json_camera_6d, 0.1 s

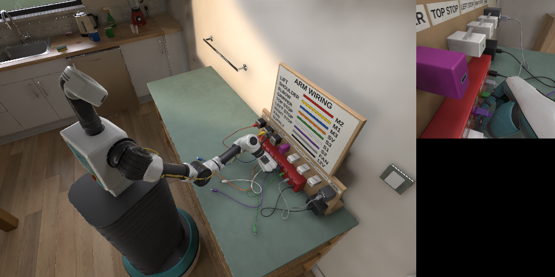R 368 158 1194, 57 42 71, 34 66 -67, 3, tips 14 35 124, 15 61 126, 7 45 63, -10 43 55, -22 42 51. Base. Camera 1039, -6 -69 -72
{"arm": {"position": [0.368, 0.158, 1.194], "rotation": [0.747, -0.621, -0.237, 0.340, 0.663, -0.667], "gripper": 0.003, "thumb": [0.014, 0.035, 0.124], "index": [0.015, 0.061, 0.126], "middle": [0.007, 0.045, 0.063], "ring": [-0.010, 0.043, 0.055], "little": [-0.022, 0.042, 0.051]}, "base": [0.000, 0.000, 0.000]}

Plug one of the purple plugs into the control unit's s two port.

{"arm": {"position": [0.367, 0.159, 1.195], "rotation": [0.747, -0.621, -0.236, 0.341, 0.664, -0.666], "gripper": 0.014, "thumb": [0.014, 0.026, 0.124], "index": [0.014, 0.068, 0.125], "middle": [0.007, 0.045, 0.066], "ring": [-0.010, 0.041, 0.058], "little": [-0.021, 0.040, 0.053]}, "base": [0.000, 0.000, 0.000]}
